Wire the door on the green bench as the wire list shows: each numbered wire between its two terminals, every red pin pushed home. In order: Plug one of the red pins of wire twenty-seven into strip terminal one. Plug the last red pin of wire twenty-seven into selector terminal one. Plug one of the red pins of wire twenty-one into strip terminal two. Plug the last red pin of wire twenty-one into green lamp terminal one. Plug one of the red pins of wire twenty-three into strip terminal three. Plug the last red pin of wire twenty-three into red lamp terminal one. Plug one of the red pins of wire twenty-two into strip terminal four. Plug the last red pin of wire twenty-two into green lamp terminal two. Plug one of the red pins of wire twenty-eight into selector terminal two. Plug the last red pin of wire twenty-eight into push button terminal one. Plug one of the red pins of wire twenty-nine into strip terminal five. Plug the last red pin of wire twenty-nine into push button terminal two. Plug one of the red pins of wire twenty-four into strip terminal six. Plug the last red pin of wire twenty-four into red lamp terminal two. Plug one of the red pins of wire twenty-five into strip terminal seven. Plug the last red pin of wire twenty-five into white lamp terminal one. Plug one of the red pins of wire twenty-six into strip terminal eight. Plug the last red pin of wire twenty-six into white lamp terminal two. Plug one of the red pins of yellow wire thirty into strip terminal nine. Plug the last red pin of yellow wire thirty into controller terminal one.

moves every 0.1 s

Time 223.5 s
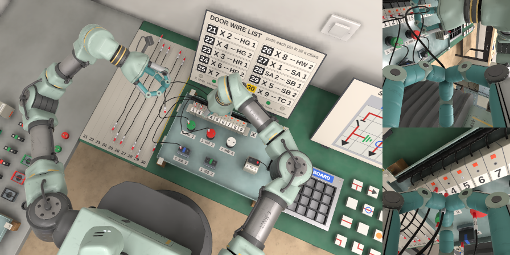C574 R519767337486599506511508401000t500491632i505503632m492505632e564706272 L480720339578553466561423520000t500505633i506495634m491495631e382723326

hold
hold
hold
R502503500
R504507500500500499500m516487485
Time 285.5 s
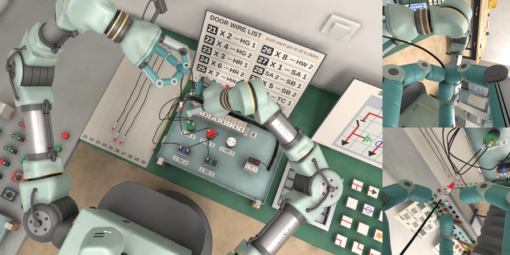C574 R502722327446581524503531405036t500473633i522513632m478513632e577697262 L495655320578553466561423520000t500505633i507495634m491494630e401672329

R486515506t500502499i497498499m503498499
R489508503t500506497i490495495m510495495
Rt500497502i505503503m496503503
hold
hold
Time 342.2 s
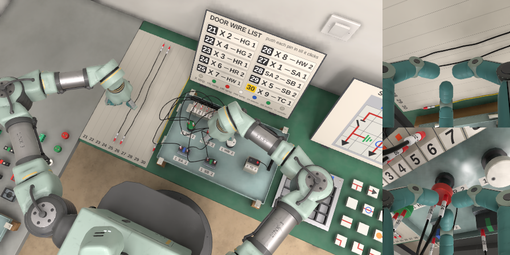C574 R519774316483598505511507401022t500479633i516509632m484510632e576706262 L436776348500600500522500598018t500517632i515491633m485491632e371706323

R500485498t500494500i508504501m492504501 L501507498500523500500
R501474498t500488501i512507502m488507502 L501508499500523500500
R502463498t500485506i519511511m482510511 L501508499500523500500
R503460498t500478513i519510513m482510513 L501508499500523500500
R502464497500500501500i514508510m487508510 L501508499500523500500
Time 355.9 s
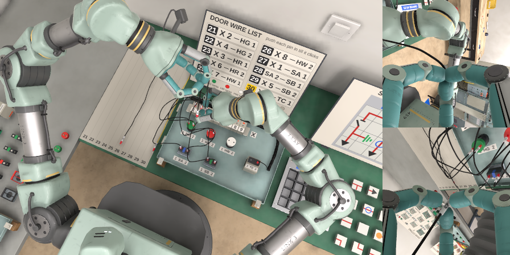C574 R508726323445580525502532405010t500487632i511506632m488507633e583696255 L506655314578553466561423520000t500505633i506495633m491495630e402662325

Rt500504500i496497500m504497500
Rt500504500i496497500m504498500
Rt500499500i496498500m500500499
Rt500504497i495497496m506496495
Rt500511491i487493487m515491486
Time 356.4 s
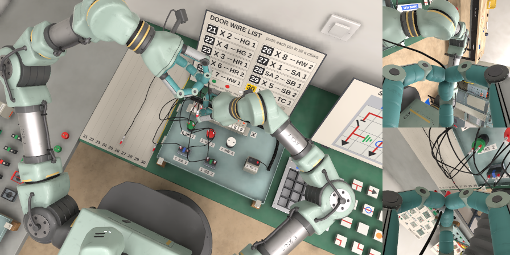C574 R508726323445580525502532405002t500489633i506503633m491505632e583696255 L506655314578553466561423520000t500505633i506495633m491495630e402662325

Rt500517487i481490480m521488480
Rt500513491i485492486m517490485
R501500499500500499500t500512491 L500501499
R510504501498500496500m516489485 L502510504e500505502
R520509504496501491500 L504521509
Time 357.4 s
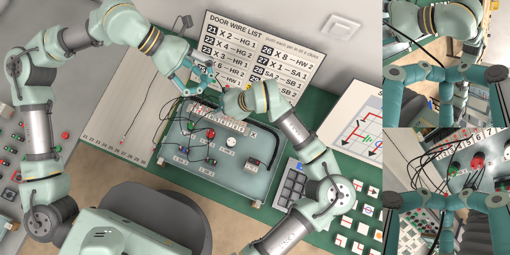C574 R523735327464592516508521402000t500491632i505503632m492505632e581690257 L509671321578553466561423520000t500505633i506495633m491495630e402671329

R528523506494500487500 L502541514
R523527505495500488500 L497546512
R518532504496500490500 L492550511
R512536502497500492500 L486554510
R508537501498500494500 L481555509
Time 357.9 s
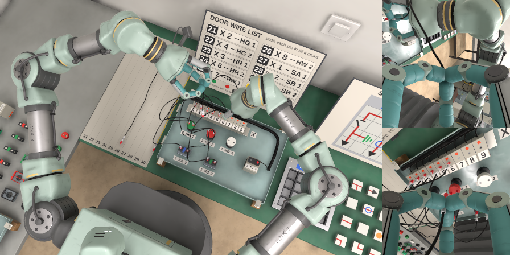C574 R533746329479597509511512401000t500491632i505503632m492505632e577690261 L509690327578553466561423520000t500505633i506495633m491495630e397684331

R504538500499500496500m516488486 L477556508
R502538500499500497500 L476556507
R501535499499501497500 L477553506
R501531499 L481546505
R501519499499500498500 L488529503
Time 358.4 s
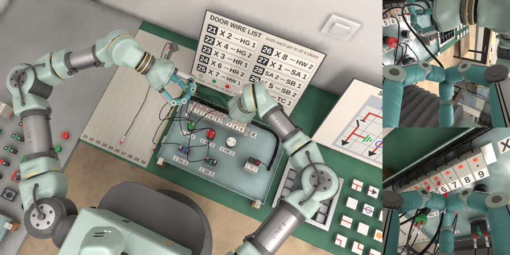C574 R535763329485599507511508401000t500491632i505503632m492505632e576698263 L499715331578553466561423520000t500505633i506495633m491495630e386699330

L495513500
hold
hold
L500498498
R500499498
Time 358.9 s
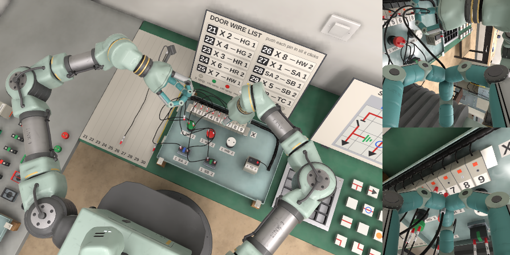C574 R535767329486599506511507401000t500491632i505503632m492505632e576700263 L497720331578553466561423520000t500505633i506495633m491495630e385701330

Rm515487485
hold
L500498499
hold
hold
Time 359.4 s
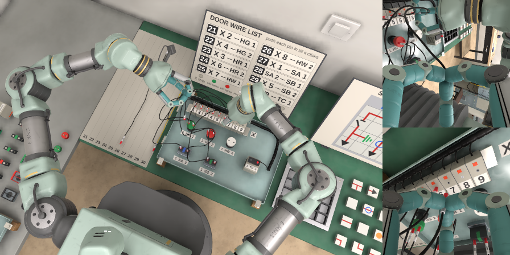C574 R535767329486599506511508401000t500491632i505503631m492505632e576700263 L496720332578553466561423520000t500505633i506495633m491495630e385701330

hold
R501499499
R502504500
R504508500
R503510500500500499500
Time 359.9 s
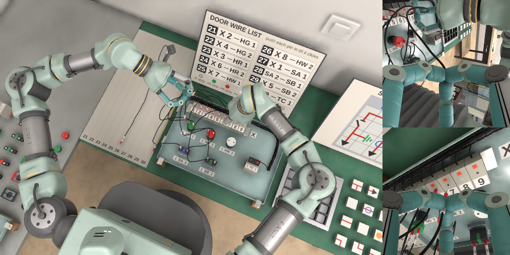C574 R536769330486599506511507401000t500491632i505503631m492505632e576701263 L496720332578553466561423520000t500505633i506495633m491495630e385701330

R501508499
R499505499
R498504498
R497503497
R497503497
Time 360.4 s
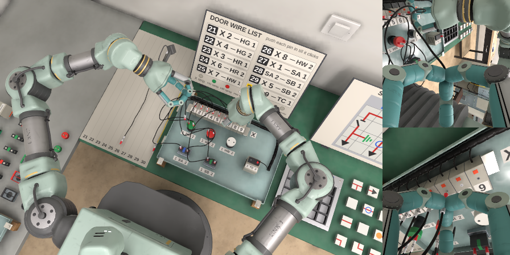C574 R536772330487599506511507401000t500491632i505503631m492504632e575702264 L496720332578553466561423520000t500505633i506495633m491495630e385701330

R498503498
R500504498
R501506499
R501509499t500515488i484491484m517486482
R501513499t500516487i482490482m520485480
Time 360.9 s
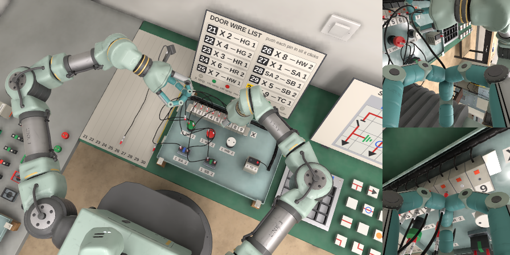C574 R535773330487599506511508401000t500491632i505503631m492504632e575703264 L496720331578553466561423520000t500505633i506495633m491495630e385701330

R501516498t500518485i480489479m522484477
R501516498
Rt500517486i480488479m524488477
Rm524488476
hold
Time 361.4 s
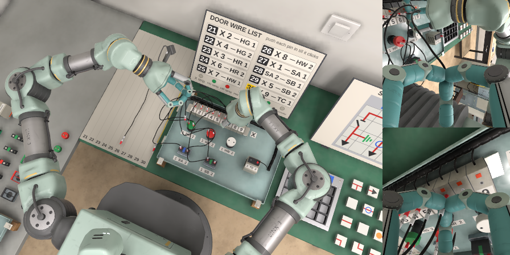C574 R535775330486599507511508401000t500491631i504503630m491504632e575705264 L496720331578553466561423519000t500505633i506495633m491495630e385701330

hold
R501504498t500509494i489493491m514493490
R501499498t500500501i499500500m501500500
R501498498t500498500i501501500m499500500
Rt500497500i503502500m498501500
R501498498t500496500i504502500m497501500
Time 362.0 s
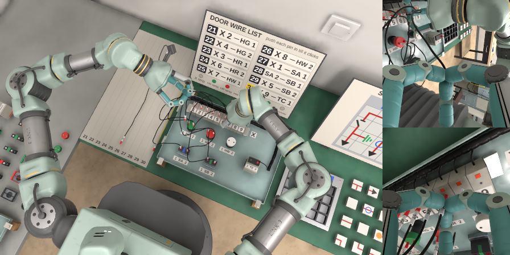C574 R536775330487599506511507401003t500489632i505504630m489505632e575704264 L497720332578553466561423520000t500505633i506495633m491495630e385701330

R500495498t500492500i509505501m493504500
R501485498t500491500i512506501m491506500
R501474498i510505502m494505501
R502464498
R503459497t500497500i504502501m498502500 L502498498
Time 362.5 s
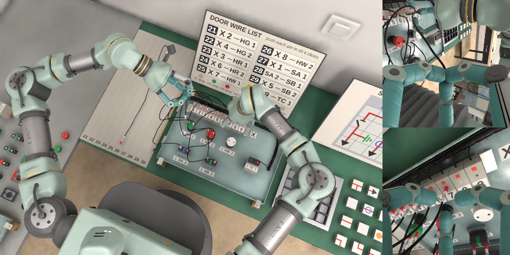C574 R536768329487599506511508401026t500479632i517510632m481511633e576700263 L496720332578553466561423520000t500505633i506495633m491495630e385701330

R506454495501500503500t500491501i509505501m493504500 L512492496e512494504
R511451493502500505500 L524486493
R517448489504500508500 L538479490
R522448484505500510500i502501500 L548476487
R526452473505500512500 L553475485
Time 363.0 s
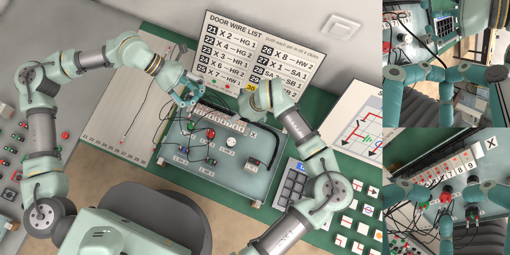C574 R541747327479597510510512401043t500470633i526515633m475515633e582690255 L508714329578553466561423519000t500505633i506495633m491495630e395697332

R527459463505500513500 L555479482
R527470453505500513500 L554484478
R527477448505500512500 L553489474
R527482445505500511500 L550495470
R525484446504500511500 L548502467
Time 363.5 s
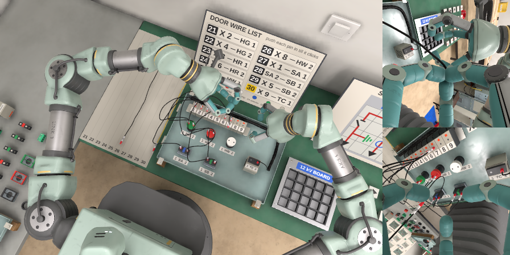C574 R553733307461590518507522403043t500470633i526515633m474515633e597690230 L532708320577553466561423519000t500505633i506495633m491495630e417691333

R518487450504500512500 L544507463
R508491458504500513500 L540511462e541497493
R494498476504500510500 L532511466
R483503494503500507500 L523509473
R483504504 L512505484
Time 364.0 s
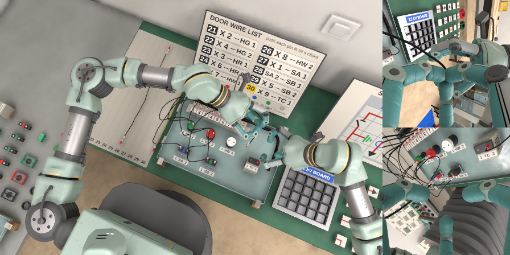C574 R556730292447582524502529404043t500470633i526515633m474515633e602696211 L550712304578553466561423519000t500505633i506495633m491495630e434689331

L503502493
hold
R498498499
L499498498
hold
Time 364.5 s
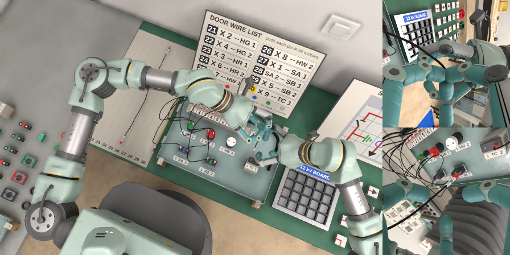C574 R553731293446581524502530404043t500470633i526515633m474515633e602696212 L551713303578553466561423520000t500505633i506495633m491495630e435689330

hold
R498499500
R497499501 L497499501
hold
hold
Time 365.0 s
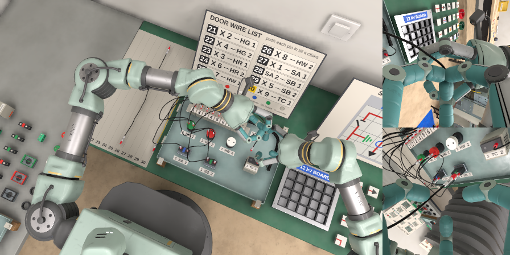C574 R553731294446581524502530404043t500470633i526515633m474515633e602696212 L551713303578553466561423520000t500505633i506495633m491495630e435689330

hold
hold
hold
hold
hold
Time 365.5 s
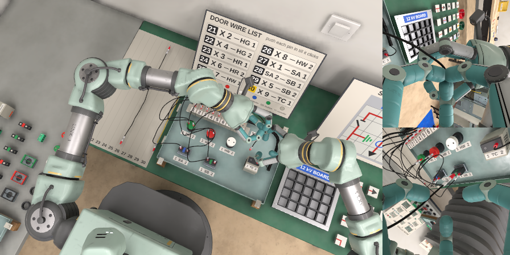C574 R553731294446581524502530404043t500470633i526515633m474515633e602696212 L551713303578553466561423520000t500505633i506495633m491495630e435689330

R498500500t500498500i499499500m501500500
R494510502497500501500t500503500i496497500m504498500
R489520504494499502500
R484527506493499503500
R482525507494500502500t500503499i497499499m503498499
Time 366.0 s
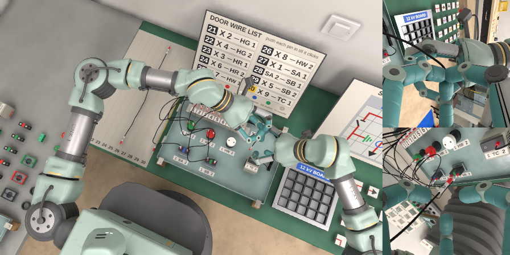C574 R550737295444581519502524403036t500472633i522512633m478513633e601699216 L551713303578553466561423520000t500505633i506495633m491495630e435689330

R482521507t500507497i491495495m509495495
R482516505t500501499i497499499m503498499
R487509503500500500500t500500501i502501501m498501501
hold
hold
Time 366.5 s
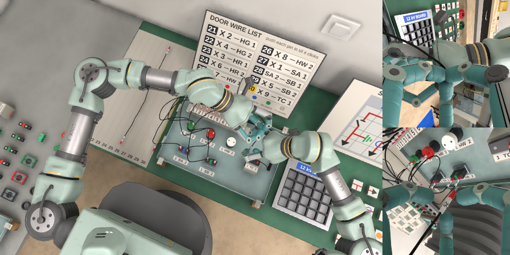C574 R544744297444581517502521402031t500475632i520512632m480511632e600702221 L551713303578553466561423520000t500505633i506495633m491495630e435689330

Rm498501501
hold
Rt500501500m500500501
R498499500t500505498i494497497m506496497
R498499501t500504500i497499500m503498500
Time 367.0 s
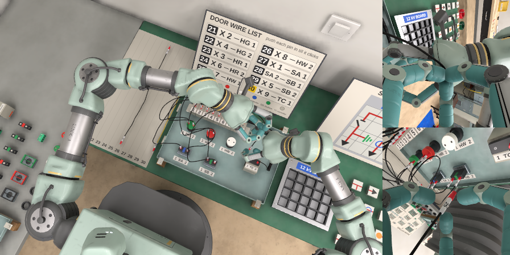C574 R544744297444581517502521402027t500478632i519511631m481511632e600702221 L551713303578553466561423520000t500505633i506495633m491495630e435689330

Rt500504500i497498501m504498500
Rt500503501i498498502m503498501
Rt500503501i497498501m504498501
Rt500503500i496498500m504498500
Rt500504500i495497500m505498500
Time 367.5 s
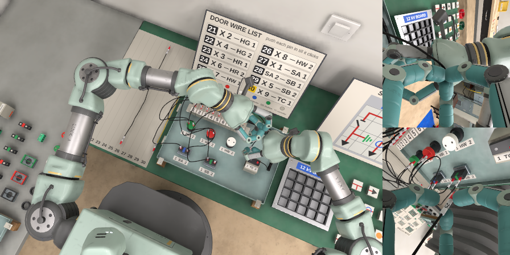C574 R544744298444581517502521402017t500483633i514508633m486508633e600702221 L551713303578553466561423520000t500505633i506495633m491495630e435689330

Rt500504500i495497500m505497500
Rt500504500i495497500m504497500
Rt500504500i495497500m505497500
Rt500504500i495497500m505497500
Rt500505500i495497500m505497500
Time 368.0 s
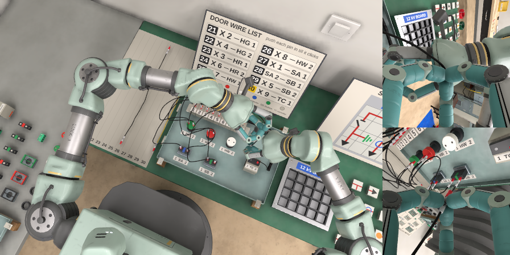C574 R544744298444581517502521402003t500489633i508504634m492505634e600702221 L551713303578553466561423520000t500505633i506495633m491495630e435689330

Rt500503497i496498496m505497496
Rt500510491i487493487m514492486
Rt500516486i480489478m521487476
R498499501500500499500i480489480 L496500500
R492502506499500494500t500512491i484491485m516488483 L485507507
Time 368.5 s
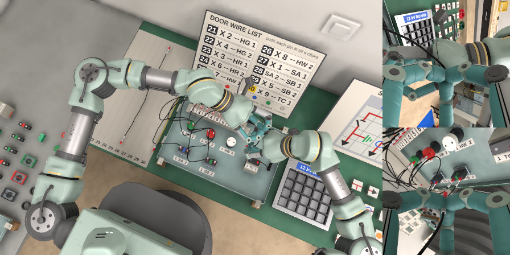C574 R544744298444581517502521402000t500490632i506503631m494505632e600702221 L550713303578553466561423520000t500505633i506495633m491495630e435689330

R486506513497500488500i485492486m516489484e491489529 L472516516
R480508518496499483500e486483541 L461523524
R478509520496499481500m516488484 L457525526
R479512519496499481500 L457528525
R481514517496499483500 L459528523
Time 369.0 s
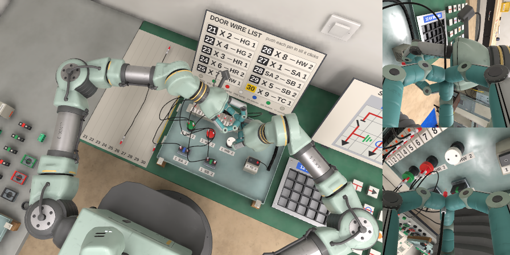C574 R537750306466593511508514401000t500490632i506503632m494505632e594696237 L534724314578553466561423520000t500505633i506495633m491495630e420697334

R485517514497499485500 L463532520
R487521511497500487500 L465536517
R491524508498500489500 L469539513
R494526505499500492500 L472541510
R496526502499500494500 L476540508
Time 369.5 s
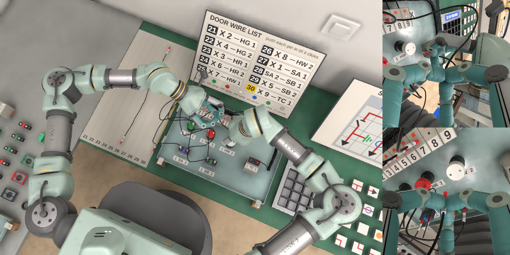C574 R533760310483598507510509401000t500490632i506503632m494505632e587695250 L520741321578553466561423520000t500505633i506495633m491495630e405709333

R497523501499500496500 L480536506
R498515500 L487523503
R499507499 L493511501
hold
R500499498i485492487m515487484
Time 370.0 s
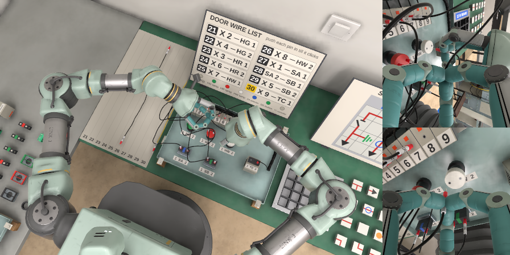C574 R533766311485599506510508401000t500490632i506503632m494505632e585698252 L515750323578553466561423520000t500505633i506495633m491495630e400716332

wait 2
L500498499
hold
R501499499 L501498498
L501498498
hold
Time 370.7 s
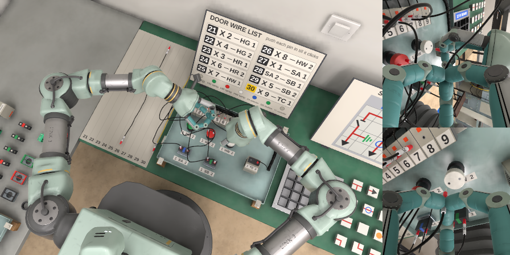C574 R533766311485599506510508401000t500490632i506503632m494505632e585698252 L516749323578553466561423520000t500505633i506495633m491495630e400715332

hold
Rm515486483
R499498499
R499501498
R500506498498500499500
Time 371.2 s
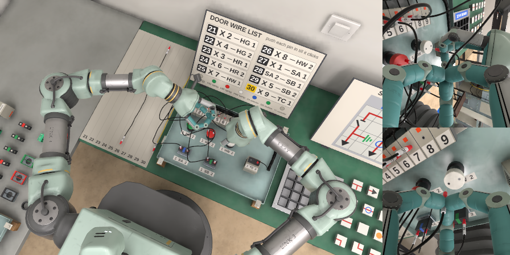C574 R533766310485599506510508401000t500490632i506503632m494504632e585698252 L516749323578553466561423520000t500505633i506495633m491495630e400715332

R500510498496500499500
R500510499496500499500
R499507499497500499500
R498505498
R497503498 Lt500497497i495504496
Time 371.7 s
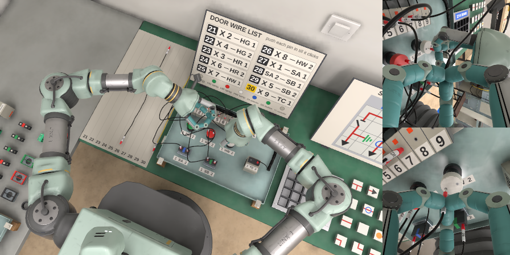C574 R533770310487599501511503401000t500490632i506503632m494504632e584699254 L516749323578553466561423520000t500505633i506495633m491495630e400715332

R497503497 Lt500503498i500501498m498499501
R497503498 Lt500509499i506498499m495497502
R499504499 L499498499t500511500i508496500m494497502
R499505499i485493488m515485483 Lt500508500
R500507499t500513490i484493487m516485481
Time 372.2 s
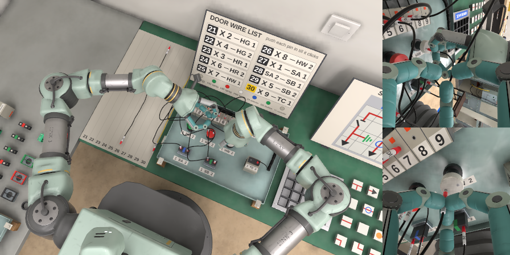C574 R532772310487599502511503401000t500490632i506503632m494504632e583700255 L516749323578553466561423520017t500517633i514492633m485492632e400715332

R500510499t500515488i482491484m518484478 L494495501i502499500
R500514499t500517486i480490481m520483475 L485489506
R500515499i479489480m521482474 L472483511499498501500
Ri479488477m522486476 L460481515498495504500
L456486515497490507500
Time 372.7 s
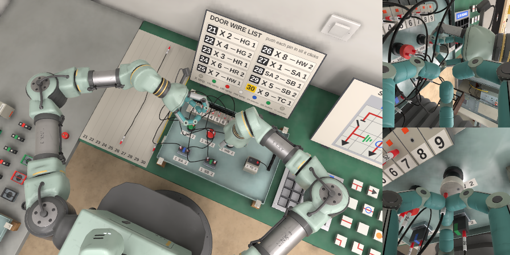C574 R533774310487599502511504401000t500490631i505504631m493504632e583702255 L505744327578555469562425523018t500517632i515491633m485492633e393713331

L458494514496486510500
L464502511495483511500
L468505509494483512500
L470506508494482512500
L470507508495482513500e481482493
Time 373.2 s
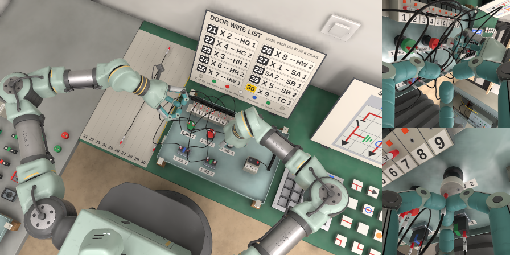C574 R533774310487599502510503401000t500490631i506504631m493505632e583702255 L489745332574566483565439545018t500517632i515491633m485492633e378705327

L470508508495482513500e484481494
L470507508495483513500
L470508508494483513500
L470507508494482513500
L471507508494482513500
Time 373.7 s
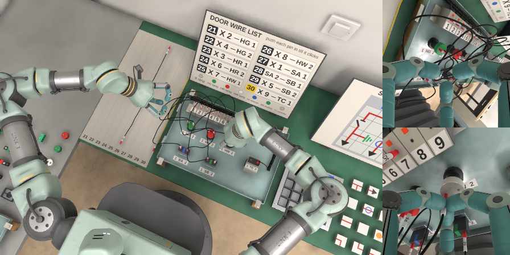C574 R533774310487599502510503401001t500490631i506504631m493505632e583702255 L475750336562578496560456567018t500517632i515491633m485492633e371698324

L471508507495482513500
L472508508495482513500
L472509508495482513500
L473509507495482512500
L474510507495483512500
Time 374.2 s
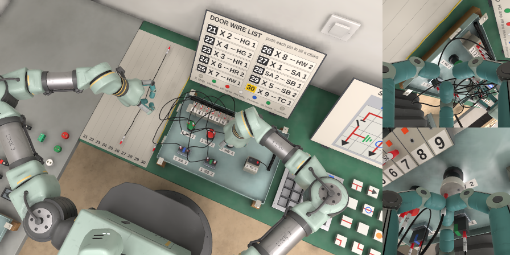C574 R533774310487599502510503401001t500490631i506504631m493505632e583702255 L462754340547588504545472585018t500517632i515491633m485492633e367694322

L475510507495483513500
L476511507494482513500
L478512506494482513500
L479513505494482512500
L481514504495483513500
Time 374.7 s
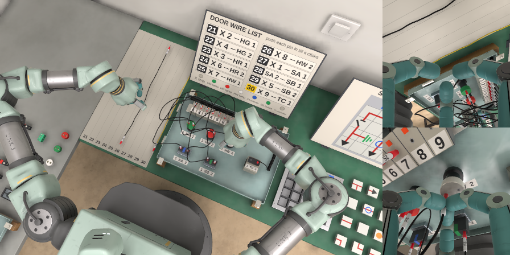C574 R532774310487599502510503401000t500490631i506504631m494505632e583702255 L451760343527596506524487596018t500517632i515491633m485492633e367693322

L483516503495482513500e514496507
L486518502495482513500e516495508
L488519502495482513500e518498509
L489520502495483512500
L489519502495483512500
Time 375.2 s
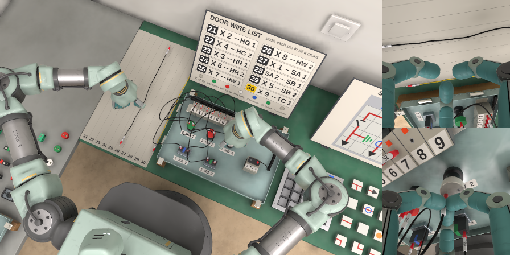C574 R532774310487599502511503401000t500490631i506504631m494505632e583702255 L444769344507600503499497600018t500517632i515491633m485492633e373692325

L491515501496486510500
L495509500
hold
hold
L501498499500500500500
hold
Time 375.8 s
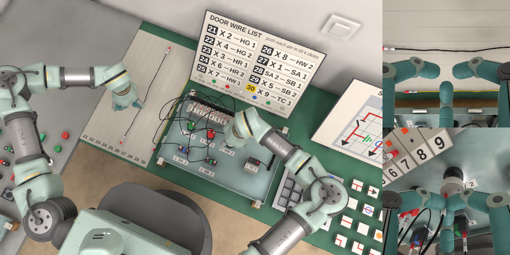C574 R532774310487599502511503401000t500490631i506504631m494505632e583702255 L442772344500600500489500599018t500517632i515491633m485492633e377693326

hold
hold
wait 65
R500503498t500515489i480488480m521487479 L500503499500508500500
R500499498t500507495i490494492m511493492 L501506500500516500500
R500498498t500499500i499500500m501500500 L502509499500522500500
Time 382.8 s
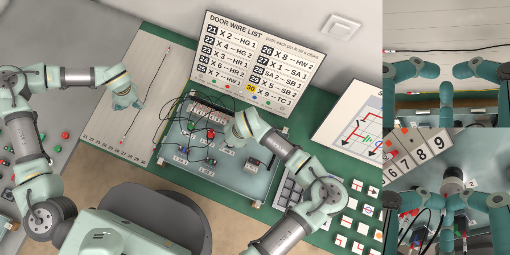C574 R533774310487599502511503401000t500490631i506504631m494505632e583702255 L442773345500600500497500600018t500517632i515491633m485492633e377693327

R500498498t500498500i501501500m499501500 L502508499500523500500
Rt500497500i503502500m497501500 L501508498500523500500
R499496498t500500499i501500500m500499500 L501507498500523500500
R500485498t500498500i502501500m498501500 L501508498500523500500
R501473498t500487502i511506500m489506500 L502508499500523500500
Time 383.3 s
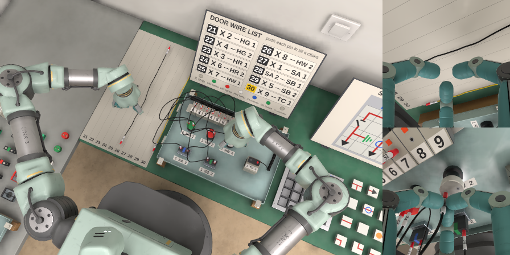C574 R532773310487599501511503401005t500487631i508505631m492506632e583701255 L443777345500600500532500595018t500517632i515491633m485492633e379694327

R502463498t500477502i519511501m481510500 L502508499500523500500
R502460498t500480507i524514510m476513509 L502508499500523500500
R502464497500500501500t500476514i521512514m478512514 L501508498500523500500
R502471497t500486512i517509512m484509512 L501508499500523500500
R502477498501500502500 L501508499500523500500
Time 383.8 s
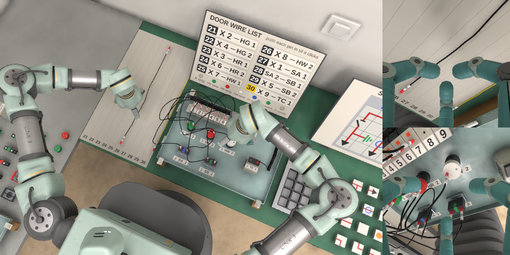C574 R533758309486599502511503401071t500454645i537521645m462522645e584692253 L443781345500600500563500577018t500517632i515491633m485492633e381695328

R502479498501500502500i504502502 L502508499500523500500
R502480498501500503500 L502508499500522500500e508501503
R502480497501500503500t500499500 L502508499501522500500e509499503
R503480498 L501508499501523499500
R503480498502500502500 L501508498500523500500
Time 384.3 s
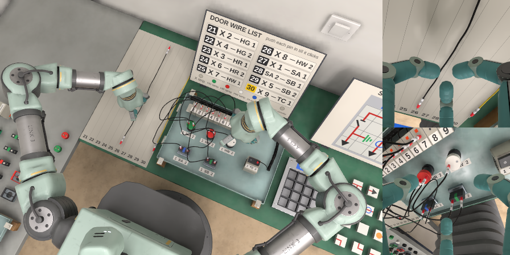C574 R534749309483598503510505401078t500453647i541523647m460524647e586688250 L444786345500600500586500551018t500517632i515491633m485492633e383695329

R502480498502500502500 L501508498500523500500
R502480497502500503500 L502508499500523500500
R502481497 L502510499500523500500
R502480497501500503500 L501512499500522500500
R502480498 L501514499500518500500
